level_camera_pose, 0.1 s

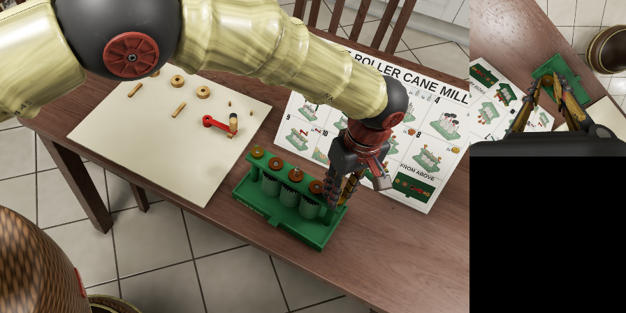R 228 741 428, 0 100 0, -95 0 -33, 28. Camera 898, 1 82 57, 100 -1 0
R557685357500600500405500467028

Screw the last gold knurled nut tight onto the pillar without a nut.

R557685357500600499403500474018
